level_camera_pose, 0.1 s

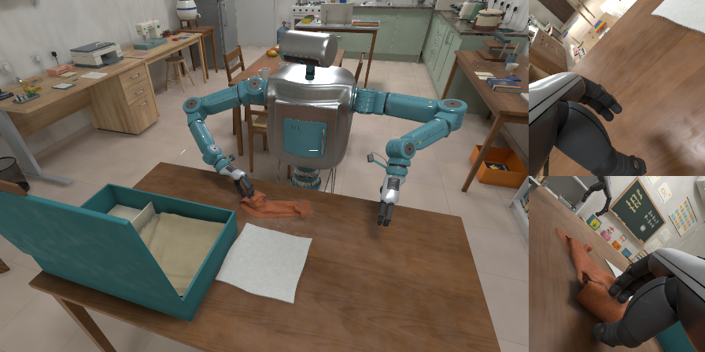R -91 762 894, 36 86 -36, 61 -51 -61, 40, tips 15 19 125, 21 75 126, 4 75 126. L 378 690 693, 0 100 0, 32 0 95, 64, tips 15 -7 124, 21 -86 125, 4 -86 126. Base. Camera 1592, -1 60 80, 100 2 0
R477691474536586464561449439040t500500500i500500500m500500500 L594673423500600500532500595064t500500500i500500500m500500500 B500500500

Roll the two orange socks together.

R478691472537586465562449441043t500499500i500501500m500501500
